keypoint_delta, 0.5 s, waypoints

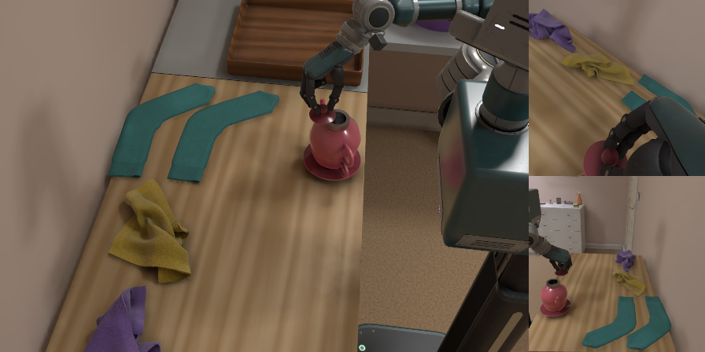R 128 924 963, 4 96 -29, -99 -1 -15, 12, tips 15 31 124, 24 58 126, 6 56 125, -10 43 56, -22 42 51. Base. Camera 1135, 0 77 64, 100 0 0

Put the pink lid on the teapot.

R535507524492501499515501502t501512497i499493498m500494497r500500499l500500500 B500500500
